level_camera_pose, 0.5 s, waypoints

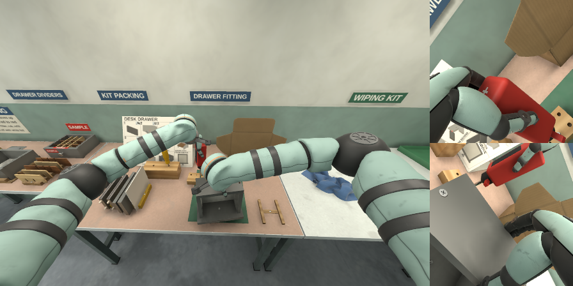R 27 439 342, 22 98 1, -9 1 100, 74, tips 9 -3 105, 18 84 105, 3 84 105. L -73 410 500, 1 100 0, -13 0 -99, 28, tips 35 -14 103, 15 -58 105, 3 -52 103. Base. Camera 632, 0 59 81, 100 0 0
R507610336522598501491501600074t500500500i500500500m500500500 L482603375501600500487500401028t500500500i500500500m500500500 B500500500

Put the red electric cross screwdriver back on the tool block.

R507612335522598501491501600060t507551492i499465499m500480499 L473590373501600500487500401014t491457483i501530486m501509496
